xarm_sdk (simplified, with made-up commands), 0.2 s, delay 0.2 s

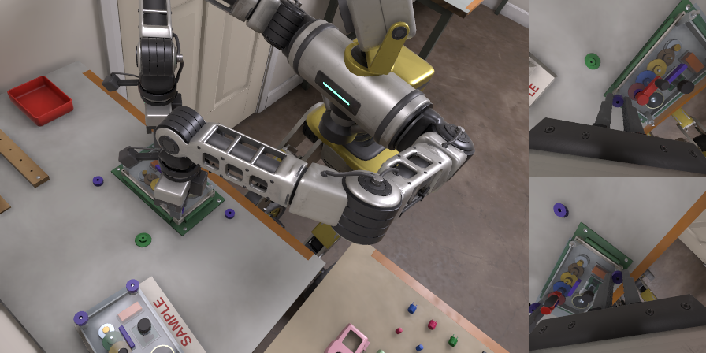R 401 -197 58, 0 0 -100, -51 -86 0, 17. L 465 -31 57, 0 0 -100, -83 -57 0, 18. Base. Camera 719 316 737, -51 -36 -78, -74 65 18
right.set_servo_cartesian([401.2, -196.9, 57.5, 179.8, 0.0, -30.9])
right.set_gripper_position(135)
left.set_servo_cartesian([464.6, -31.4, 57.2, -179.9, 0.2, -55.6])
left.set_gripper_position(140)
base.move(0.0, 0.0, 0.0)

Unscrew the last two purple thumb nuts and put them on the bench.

right.set_servo_cartesian([401.2, -196.9, 57.6, 179.8, 0.0, 25.1])
right.set_gripper_position(0)
left.set_servo_cartesian([464.7, -31.4, 57.3, -179.9, 0.2, 0.2])
left.set_gripper_position(0)
base.move(-0.1, -0.1, 0.0)
